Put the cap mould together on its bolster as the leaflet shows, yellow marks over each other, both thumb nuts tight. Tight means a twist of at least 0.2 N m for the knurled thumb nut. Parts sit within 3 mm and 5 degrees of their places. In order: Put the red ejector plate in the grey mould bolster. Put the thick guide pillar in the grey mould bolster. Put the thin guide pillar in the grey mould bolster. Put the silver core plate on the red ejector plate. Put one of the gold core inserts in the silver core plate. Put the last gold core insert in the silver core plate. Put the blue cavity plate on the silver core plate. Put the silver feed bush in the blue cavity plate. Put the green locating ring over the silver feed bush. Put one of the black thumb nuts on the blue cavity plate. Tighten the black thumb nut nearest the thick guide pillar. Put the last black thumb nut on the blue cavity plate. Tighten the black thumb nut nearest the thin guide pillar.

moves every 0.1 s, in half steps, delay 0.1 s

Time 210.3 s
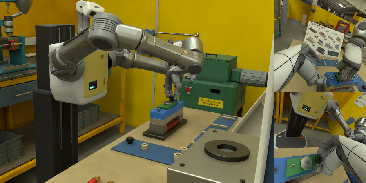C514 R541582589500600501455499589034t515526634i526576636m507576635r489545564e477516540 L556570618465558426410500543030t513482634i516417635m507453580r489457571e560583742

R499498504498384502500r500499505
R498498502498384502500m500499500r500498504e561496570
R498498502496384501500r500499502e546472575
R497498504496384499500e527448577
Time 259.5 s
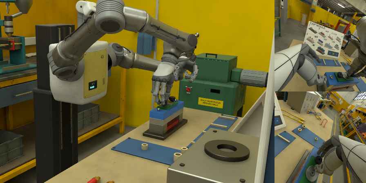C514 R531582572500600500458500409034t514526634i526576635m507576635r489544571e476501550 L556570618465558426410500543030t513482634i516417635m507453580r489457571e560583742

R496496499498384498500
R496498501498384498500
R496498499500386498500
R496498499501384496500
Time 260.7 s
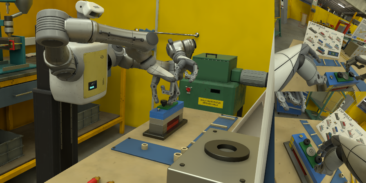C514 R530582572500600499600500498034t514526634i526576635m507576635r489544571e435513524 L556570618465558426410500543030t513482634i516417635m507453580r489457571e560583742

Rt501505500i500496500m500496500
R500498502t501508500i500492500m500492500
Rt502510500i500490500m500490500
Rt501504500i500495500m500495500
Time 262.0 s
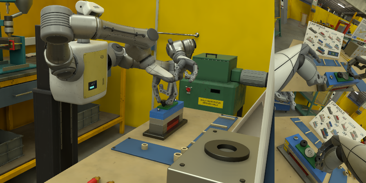C514 R530582572500600501595500470017t516535634i526568635m506568635r489544566e440509527 L555570618465558426410500543030t513482634i516417635m507453580r489457571e560583742

R501498504498616502500t501518494r500501497
R502498502498618502500t501518494r500501497e612472572
R500498502498618502500t501518494
R500498502496616501500t501519494r500501498
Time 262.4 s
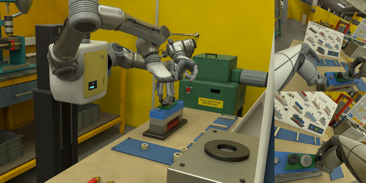C514 R531582573500600502542501409017t516535634i526568635m507568635r489545562e460501540 L556570618465558426410500543030t513482634i516417635m507453580r489457571e560583742

R500498502498616502500t501519494e584510550
R500498500500616502500t501519494r500501499e569502553
R500498500500616502500t501519494e556508544
R500498500500616502500t501519494
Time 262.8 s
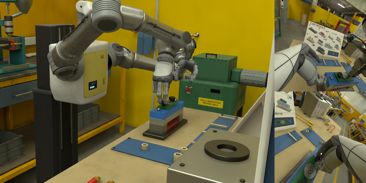C514 R531582573500600501460501408017t516535634i526568635m507568635r489546560e476501551 L556570618465558426410500543030t513482634i516417635m507453580r489457571e560583742

R500498500500616502500t501519494e533534501
R498500498502616500500t501518494
R498498498502616500500t501519494
R498498498502614500500t501518494
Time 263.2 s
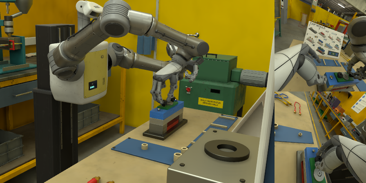C514 R531582573500600500405500470017t516535634i526568635m507568635r489546560e482506552 L556570618465558426410500543030t513482634i516417635m507453580r489457571e560583742

R496500497500614500500t500518494
R496500497500616498500t500518494
R496498497502616498500t500519494e441510449
R496498497502616498500t500519494
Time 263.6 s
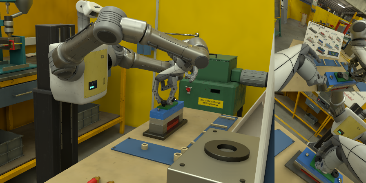C514 R531582572500600499414500551017t516535634i526568635m507568635r489546560e477511543 L556570618465558426410500543030t513482634i516417635m507453580r489457571e560583742

R496498497502616498500t500519494
R496498497502616498500t500518494
R496500497501616496500t500518494e396508450
R496500499501616496500t500518494
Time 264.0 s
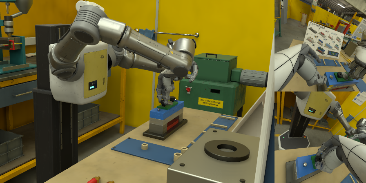C514 R531582572499600500481500598017t516535634i526568635m507568635r489546560e459510533 L555570618465558426410500543030t513482634i516417635m507453580r489457571e560583742

R496498499501616496500t500518494e400502469
R496498499500616498500t500518494e414494482
R496498499501614496500t500518494
R498498502501578496500t500518494m500491497
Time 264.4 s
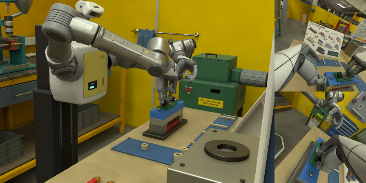C514 R531582572499600499561501580017t516535634i526568635m507568635r489546560e439509527 L555570618465558426410500543030t513482634i516417635m507453580r489457571e560583742

R498498502501532496500t500518494
Rt500518494
R498498502t500519494
Rt500516495i498492498m500493497
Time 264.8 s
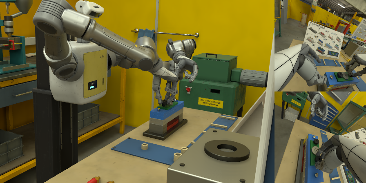C514 R531582572500600501584499554017t516534634i526568635m507568635r489546560e434504529 L555570618465558426410500543030t513482634i516417635m507453580r489457571e560583742

R498498502500496500500t500507498i499497499m500497499
R498498502500490500500t500499500i500500499m499500500
R498498502500474500500i500501500m500501500e508538479
R498496502498456500500t500499500
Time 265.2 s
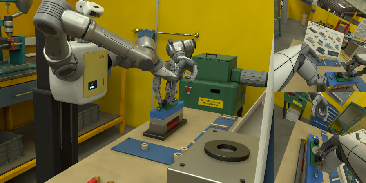C514 R531582572500600501582499557019t516534634i526569635m507569635r489546560e434505529 L555570618465558426410500543030t513482634i516417635m507453580r489457571e560583742

R498498500500428500500i500501501m501501500
R500498500500402500500t500498500i500502500m500502500
R500500500500388500500t499494500i500505500m500506500r500499502
R500500502500384500500t499493500i500507499m500507499r500499506
